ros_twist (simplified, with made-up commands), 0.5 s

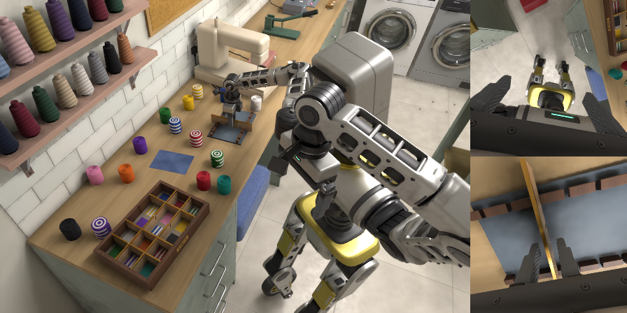R 23 -648 38, -1 0 -100, -75 -66 0, 26. L 267 83 482, 0 0 -100, 0 -100 0, 110. Base. Camera 582 379 993, -34 -61 -71, -88 48 1

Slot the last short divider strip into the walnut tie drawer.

right_twist: {linear: {x: 0.000, y: 0.000, z: 0.000}, angular: {x: 0.00, y: 0.00, z: 0.00}}
right_gripper: {position: 0.000}
left_twist: {linear: {x: 0.000, y: 0.000, z: 0.000}, angular: {x: 0.00, y: 0.00, z: 0.00}}
left_gripper: {position: 0.110}
cmd_vel: {linear: {x: 0.000, y: 0.000}, angular: {z: 0.000}}
